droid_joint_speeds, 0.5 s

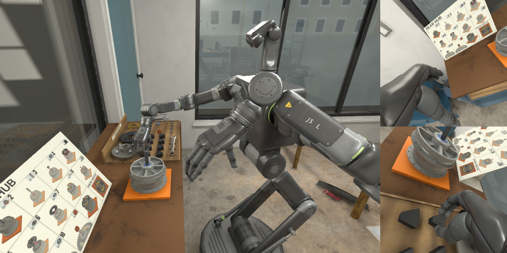R joints 56 43 -55 89 78 -63 -23, 524 -175 36, 0 0 -100, 54 84 0, 24, tips 15 28 124, 24 66 125, 6 67 125, -10 40 64, -21 39 58. L joints 84 86 -47 125 87 -90 38, 358 364 301, 0 -1 -100, -100 0 0, 96, tips 15 12 123, 21 -106 124, 4 -106 125, -13 -107 122, -28 -104 102. Torso joints 316. Base. Camera 511 765 617, -21 -88 -43, -97 23 0

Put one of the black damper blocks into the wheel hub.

[0.24, -0.05, 0.01, 0.32, -0.35, -0.25, 0.93, 0.90, 0.000, 0.000, 0.000, -0.001, -0.004, 0.000, 0.000, -0.002, -0.001, 0.000, 0.000, -0.007, 0.001, 0.001, -0.005, 0.00, 0.00, 0.00, 0.00, 0.00, -0.01, 0.00, 0.00, 0.000, 0.000, 0.000, 0.000, 0.000, 0.000, 0.000, 0.000, 0.000, 0.000, 0.000, 0.000, 0.000, 0.000, 0.000, -0.002, 0.000, 0.000, 0.000]
